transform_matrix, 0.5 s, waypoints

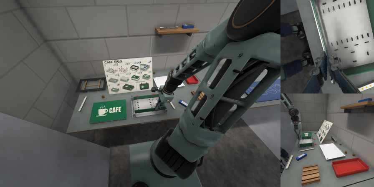R 334 -54 94, 0 20 -98, 100 -1 0, 3. Base. Head -8 50. Camera -4 124 690, 63 -9 -77, -15 -99 0
matrix: 0.007 1.000 -0.003 0.334 0.980 -0.006 0.197 -0.054 0.197 -0.005 -0.980 0.094; gripper: 0.003
base: 0.000 0.000 0.000
head: -0.148 0.880

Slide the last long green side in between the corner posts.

matrix: 0.014 1.000 -0.001 0.334 0.980 -0.013 0.197 -0.054 0.197 -0.003 -0.980 0.066; gripper: 0.000
